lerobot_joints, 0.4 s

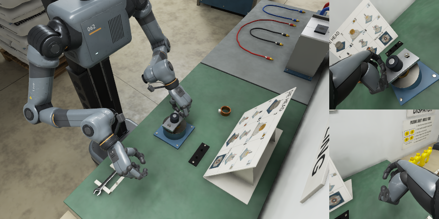R joints -7 32 -8 124 8 -57 87, 569 -283 184, 51 50 -70, 71 -70 1, 9, tips 17 28 108, 26 64 109, 6 44 75, -13 40 66. L joints 11 22 -48 118 -8 -87 53, 475 48 94, 0 2 -100, -100 2 0, 0, tips 18 -34 107, 25 -59 108, 6 -43 72, -13 -40 64. Torso joints 727. Base. Camera 871 -518 918, -43 49 -76, 78 63 -3
{"right_j1.pos": -6.8, "right_j2.pos": 31.8, "right_j3.pos": -8.3, "right_j4.pos": 123.8, "right_j5.pos": 7.9, "right_j6.pos": -56.9, "right_j7.pos": 86.7, "right_grip.pos": 10, "right_thumb_x.pos": 17.2, "right_thumb_y.pos": 28.2, "right_thumb_z.pos": 107.6, "right_index_x.pos": 25.5, "right_index_y.pos": 64.1, "right_index_z.pos": 108.6, "right_middle_x.pos": 5.6, "right_middle_y.pos": 43.6, "right_middle_z.pos": 74.7, "right_ring_x.pos": -13.1, "right_ring_y.pos": 40.0, "right_ring_z.pos": 66.3, "left_j1.pos": 10.8, "left_j2.pos": 21.8, "left_j3.pos": -48.2, "left_j4.pos": 118.5, "left_j5.pos": -7.7, "left_j6.pos": -86.5, "left_j7.pos": 53.1, "left_grip.pos": 0, "left_thumb_x.pos": 17.7, "left_thumb_y.pos": -34.3, "left_thumb_z.pos": 106.8, "left_index_x.pos": 25.0, "left_index_y.pos": -58.7, "left_index_z.pos": 107.8, "left_middle_x.pos": 5.6, "left_middle_y.pos": -43.4, "left_middle_z.pos": 72.1, "left_ring_x.pos": -13.2, "left_ring_y.pos": -40.2, "left_ring_z.pos": 64.1, "t1.pos": 727.1, "forward.pos": 0.0, "left.pos": 0.0, "turn_left.pos": 0.0}

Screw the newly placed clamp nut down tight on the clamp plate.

{"right_j1.pos": -7.0, "right_j2.pos": 31.9, "right_j3.pos": -8.1, "right_j4.pos": 123.9, "right_j5.pos": 8.2, "right_j6.pos": -56.8, "right_j7.pos": 86.6, "right_grip.pos": 9, "right_thumb_x.pos": 17.3, "right_thumb_y.pos": 28.4, "right_thumb_z.pos": 107.5, "right_index_x.pos": 25.2, "right_index_y.pos": 64.2, "right_index_z.pos": 108.5, "right_middle_x.pos": 5.6, "right_middle_y.pos": 44.2, "right_middle_z.pos": 74.3, "right_ring_x.pos": -13.1, "right_ring_y.pos": 40.0, "right_ring_z.pos": 66.4, "left_j1.pos": 10.9, "left_j2.pos": 25.8, "left_j3.pos": -46.8, "left_j4.pos": 120.5, "left_j5.pos": 0.0, "left_j6.pos": -80.2, "left_j7.pos": 43.3, "left_grip.pos": 3, "left_thumb_x.pos": 17.6, "left_thumb_y.pos": -33.1, "left_thumb_z.pos": 106.9, "left_index_x.pos": 25.0, "left_index_y.pos": -60.0, "left_index_z.pos": 107.8, "left_middle_x.pos": 5.6, "left_middle_y.pos": -43.4, "left_middle_z.pos": 72.1, "left_ring_x.pos": -13.1, "left_ring_y.pos": -40.2, "left_ring_z.pos": 64.0, "t1.pos": 726.9, "forward.pos": 0.0, "left.pos": 0.0, "turn_left.pos": 0.0}
